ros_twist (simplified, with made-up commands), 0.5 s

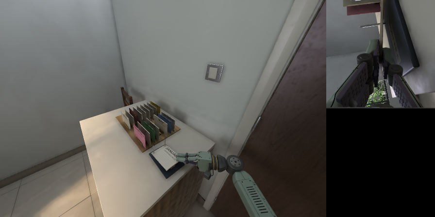R 613 2 43, 3 99 -13, -12 -12 -99, 4. Base. Camera 245 18 552, 85 17 -50, 20 -98 0

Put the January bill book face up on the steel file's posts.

twist: {linear: {x: -0.002, y: -0.017, z: -0.001}, angular: {x: -0.01, y: 0.00, z: 0.00}}
gripper: {position: 0.014}
cmd_vel: {linear: {x: 0.000, y: 0.000}, angular: {z: 0.000}}
